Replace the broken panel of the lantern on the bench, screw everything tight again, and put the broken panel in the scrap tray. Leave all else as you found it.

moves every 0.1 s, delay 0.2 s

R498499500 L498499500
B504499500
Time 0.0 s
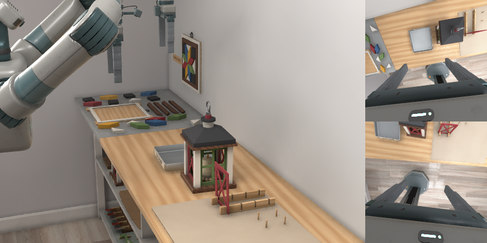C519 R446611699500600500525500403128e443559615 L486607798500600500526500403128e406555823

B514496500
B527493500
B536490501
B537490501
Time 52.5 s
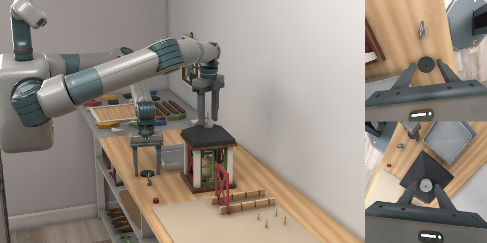C519 R525670754500600500571500571061e487589678 L465730773500600500401500483076e437628845

hold
R499500499500500500460
R499499499500500500460
R499499499500500500460
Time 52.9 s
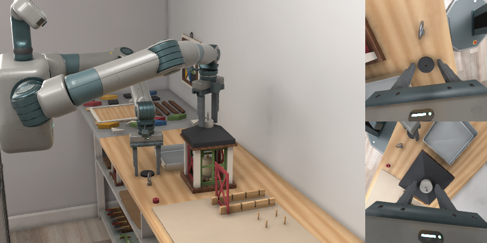C519 R525671754500600500571500571046e487590678 L465730773500600500401500483076e437628845

R499499499500500500490
R499499499500500500490
R498499499500500500490
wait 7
L500499498
hold
hold
hold
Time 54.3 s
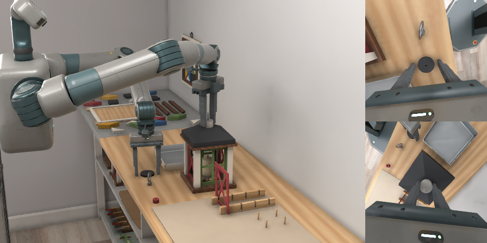C519 R525671754500600500571500571039e487590678 L465730773500600500401500483076e437628845

hold
R499487498 L499492499
R499474499 L499484499500502500500
R499455499 L499475499500504500500e501482501
R498443499e495488505 L499470500501507500500e500477501
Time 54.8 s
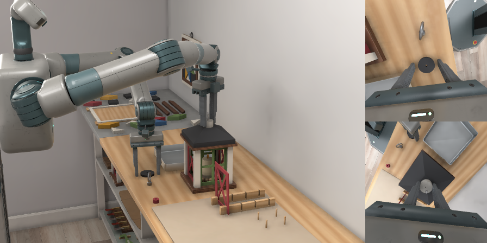C519 R525669754500600500571500571039e487588678 L466729772500600500401500483076e437626845

R498436499e487473509 L500465500501510500500e499474501
R498437497 L501461500500513500500e497472502
R496444490500502499500 L503458499500515500500e497472501
R492454479500503499500 L504456500500516500460
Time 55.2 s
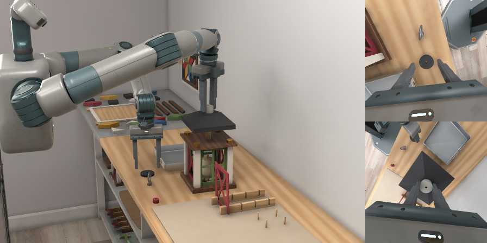C519 R525651754500600500571500571039e483580679 L466719773500600500400500492076e437618845

R486467461500505500500 L506456499500516500460
R482476446500507501500 L508456499500516500470
R478486436500508501500 L510456499500516500500
R477494432500508501500 L511457500501516500500
